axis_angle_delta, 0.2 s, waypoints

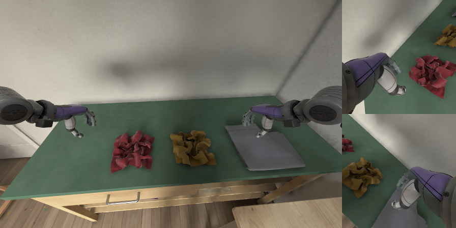R 421 -310 344, 0 1 -100, 96 29 0, 44, tips 15 17 125, 21 77 126, 4 76 126, -12 77 122. L 419 324 345, 0 -1 -100, -96 29 -1, 43, tips 15 -18 124, 21 -76 126, 4 -77 126, -13 -76 122. Base. Head 0 43. Camera 101 0 721, 73 0 -68, 0 -100 0

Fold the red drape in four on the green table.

right position: 0.0 0.0 0.0; rotation: 0.02 -0.18 0.98 0.5; gripper: 4.4; thumb: 0.0 0.0 0.0; index: 0.0 0.0 0.0; middle: 0.0 0.0 0.0; ring: 0.0 0.0 0.0
left position: 0.0 -0.1 0.0; rotation: 0.81 0.58 0.00 0.1; gripper: 4.3; thumb: 0.0 0.0 0.0; index: 0.0 0.1 0.0; middle: 0.0 0.2 0.0; ring: 0.0 0.1 0.0
base: 0.1 0.0 2.8
